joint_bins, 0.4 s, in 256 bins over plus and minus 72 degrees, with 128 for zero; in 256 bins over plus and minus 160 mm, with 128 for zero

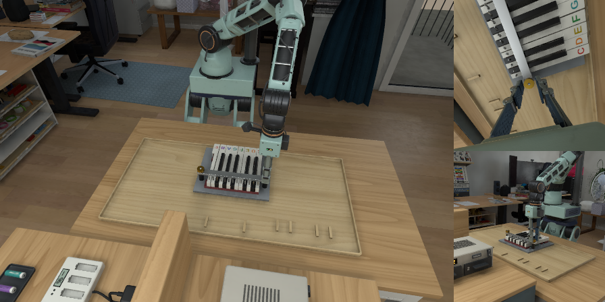R joints -61 53 -49 94 48 56 89, 500 248 83, -1 0 -100, -100 8 1, 32. Torso joints 321. Base. Camera 1160 209 779, -73 -10 -68, -15 99 0

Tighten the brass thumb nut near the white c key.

137 121 143 128 114 121 52 59 128 128 128 128
